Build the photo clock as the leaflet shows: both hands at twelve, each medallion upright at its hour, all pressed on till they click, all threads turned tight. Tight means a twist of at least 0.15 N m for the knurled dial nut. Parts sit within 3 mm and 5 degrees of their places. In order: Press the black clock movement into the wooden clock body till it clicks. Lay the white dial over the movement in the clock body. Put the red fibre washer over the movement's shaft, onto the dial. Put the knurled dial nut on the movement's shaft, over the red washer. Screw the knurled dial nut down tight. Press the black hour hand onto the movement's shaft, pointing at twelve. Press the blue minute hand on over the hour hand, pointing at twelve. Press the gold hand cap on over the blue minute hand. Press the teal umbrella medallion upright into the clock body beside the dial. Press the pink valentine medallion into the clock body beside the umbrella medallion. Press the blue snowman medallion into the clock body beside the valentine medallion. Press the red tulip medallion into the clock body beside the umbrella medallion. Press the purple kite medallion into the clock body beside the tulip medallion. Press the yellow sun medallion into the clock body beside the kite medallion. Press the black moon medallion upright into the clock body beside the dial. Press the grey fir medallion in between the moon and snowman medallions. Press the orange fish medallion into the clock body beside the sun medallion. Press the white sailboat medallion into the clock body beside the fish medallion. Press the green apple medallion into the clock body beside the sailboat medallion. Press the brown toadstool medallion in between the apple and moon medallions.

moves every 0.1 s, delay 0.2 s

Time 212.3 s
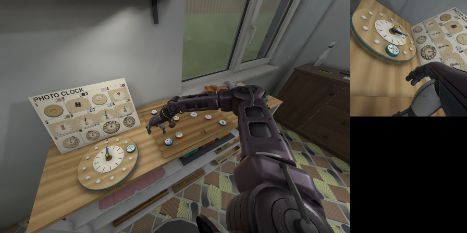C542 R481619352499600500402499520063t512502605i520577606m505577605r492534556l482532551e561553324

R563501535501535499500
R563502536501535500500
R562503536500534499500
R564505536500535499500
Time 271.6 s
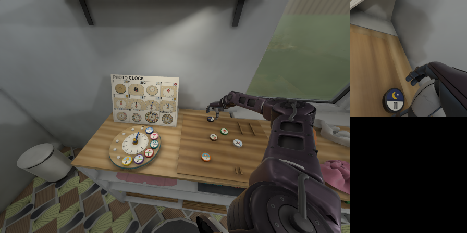C542 R558625391500600500449500586063t513501605i520577606m505577605r492533555l482533550e582558310

R498522498i500497500m500495500
R499517499t500504500i500497500m500495500
R499510499t500504500i500497500m500495500
Rt500504500i500497500m500495500
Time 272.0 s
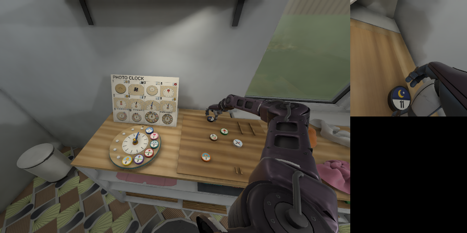C542 R558631391500600500449500586054t513506605i520574606m505572605r492533555l482533550e580560312

Rt500504500i500497500m500495500
Rt500504500i500496500m500495500
Rt500504500m500495500
Rt500499500i500496500m500500499
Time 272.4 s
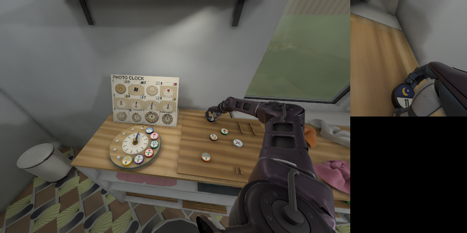C542 R557633391500600500449500586045t513510605i520570606m505566606r492533555l482533550e580561312

Ri500495500
Ri500495500
Ri500495500
R500498499i500494500
